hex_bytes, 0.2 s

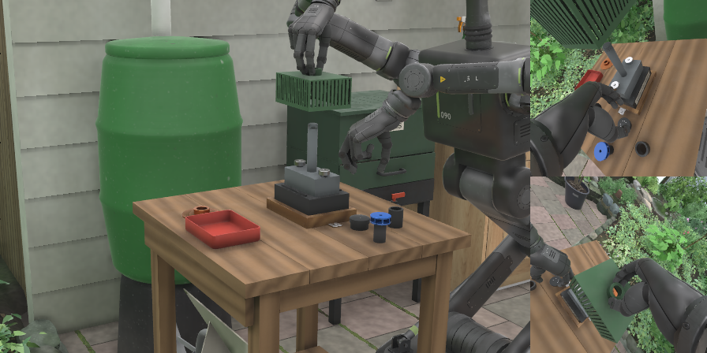R 107 191 1626, 0 100 0, -57 0 -82, 29, tips 16 26 124, 24 69 125, 6 70 125, -10 42 56, -22 42 51. L 220 389 1541, 6 98 16, 98 -3 -18, 42, tips 15 -18 124, 24 -75 125, 6 -76 126, -10 -40 66, -21 -39 59. Base. Camera 519, 0 26 97, 100 -1 0

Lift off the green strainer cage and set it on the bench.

6A565580B800800800DB280080080080080080080080080080080080080080080083065C77D7C88E09568FC800800800800800800800800800800800800800800800800800800
